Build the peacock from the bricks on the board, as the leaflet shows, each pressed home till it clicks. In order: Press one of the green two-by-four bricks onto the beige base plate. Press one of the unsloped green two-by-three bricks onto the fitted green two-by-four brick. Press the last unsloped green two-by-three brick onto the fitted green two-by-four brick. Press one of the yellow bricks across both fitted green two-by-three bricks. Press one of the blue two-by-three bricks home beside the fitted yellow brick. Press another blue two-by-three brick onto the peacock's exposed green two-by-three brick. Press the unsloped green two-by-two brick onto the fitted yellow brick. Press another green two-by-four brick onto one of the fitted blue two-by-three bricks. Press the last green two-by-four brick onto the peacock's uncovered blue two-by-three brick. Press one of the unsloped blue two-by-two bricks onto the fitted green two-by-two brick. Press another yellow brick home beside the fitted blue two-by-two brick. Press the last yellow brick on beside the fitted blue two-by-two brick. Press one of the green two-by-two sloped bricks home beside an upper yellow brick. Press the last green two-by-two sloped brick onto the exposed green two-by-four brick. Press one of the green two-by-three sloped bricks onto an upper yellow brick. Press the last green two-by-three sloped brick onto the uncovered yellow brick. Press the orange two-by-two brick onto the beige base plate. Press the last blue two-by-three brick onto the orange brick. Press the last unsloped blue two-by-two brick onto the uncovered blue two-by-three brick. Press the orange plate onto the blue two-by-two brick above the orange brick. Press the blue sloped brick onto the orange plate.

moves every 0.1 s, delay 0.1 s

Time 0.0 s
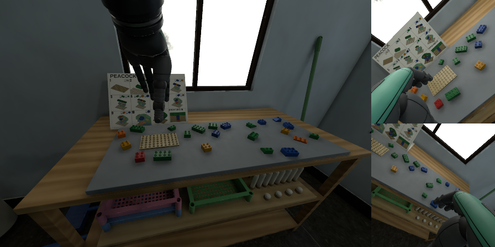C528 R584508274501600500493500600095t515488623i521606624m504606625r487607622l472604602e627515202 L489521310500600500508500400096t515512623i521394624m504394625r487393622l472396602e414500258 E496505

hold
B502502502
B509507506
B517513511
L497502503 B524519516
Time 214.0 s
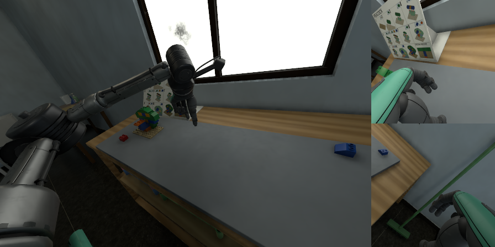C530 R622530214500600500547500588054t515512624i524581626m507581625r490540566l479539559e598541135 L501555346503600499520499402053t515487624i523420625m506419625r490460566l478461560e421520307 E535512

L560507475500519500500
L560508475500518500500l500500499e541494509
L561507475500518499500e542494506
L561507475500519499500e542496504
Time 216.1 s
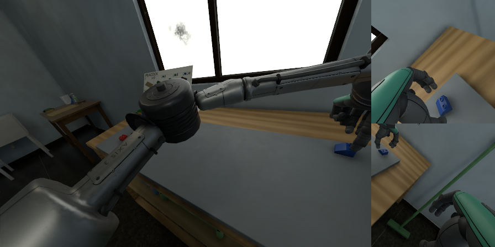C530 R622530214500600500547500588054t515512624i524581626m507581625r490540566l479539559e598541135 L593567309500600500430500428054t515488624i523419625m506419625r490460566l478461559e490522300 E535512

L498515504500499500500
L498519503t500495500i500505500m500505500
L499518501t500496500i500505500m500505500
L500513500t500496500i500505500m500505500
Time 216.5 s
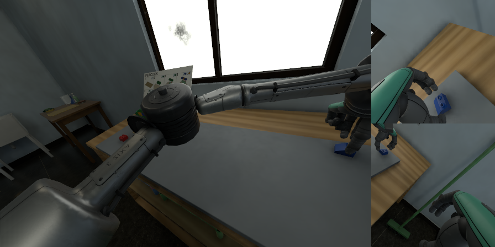C530 R622530214500600500547500588054t515512624i524581626m507581625r490540566l479539559e598541135 L592573310500600500431500428044t515483624i523424625m506424625r490460566l478461559e489526301 E535512

L500505500t500496500i500505500m500505500
Lt500496500i500505500m500505500
Lt500496500i500505500m500505500
Lt500496500i500505500m500505500
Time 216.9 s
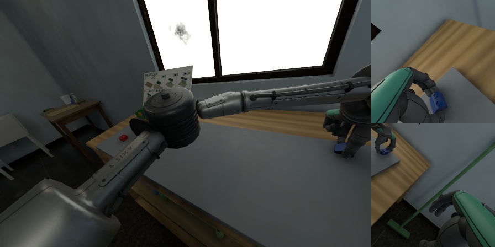C530 R622530214500600500547500588054t515512624i524581626m507581625r490540566l479539559e598541135 L592575310500600500431500428033t515479624i523431625m506430625r490460566l478461559e489526302 E535512

Lt500495500i500505500m500505500
Lt500499500i500501500m500501500
Lt500490498i500504499m500504499r500500499
Lt501481495i499508497m499507497r500500497l501499497
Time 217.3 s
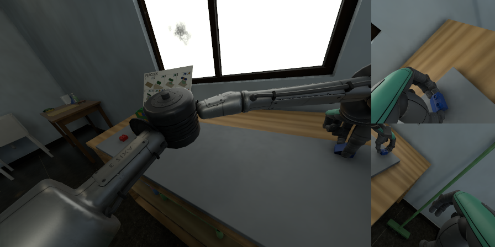C530 R622530214500600500547500588054t515512624i524581626m507581625r490540566l479539559e598541135 L592575310500600500431500428029t515477625i524433626m506433626r490460566l478461559e489526302 E535512

Lt502475492i499512496m499511495
L500499500r500500497
L498492501t502476492i498513496m500512495r500500497l501500498
L494485502500498500500t502476493r500500497l500500498e495489501
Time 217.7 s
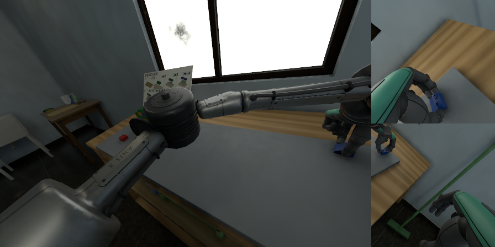C530 R622530214500600500547500588054t515512624i524581626m507581625r490540566l479539559e598541135 L591573310500600500431500428026t515475624i524434625m506434625r490460562l479460556e489526302 E535512

L481480508500494500500r500500497l500500498
L466478515501490500500
L452482521500486500500r500500497l500499498
L443487524500483500500e456489517
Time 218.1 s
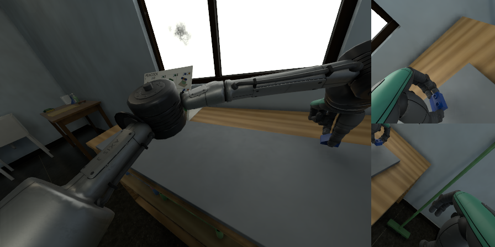C530 R622530214500600500547500588054t515512624i524581626m507581625r490540566l479539559e598541135 L579566316501600500442501419026t515475624i523434625m507434625r490460560l479460554e478521307 E535512

L439490526500482500500e453491515
L438491526499482501500r500499498l500499498e453492511
L438491527499482501500
L439490527500482501500
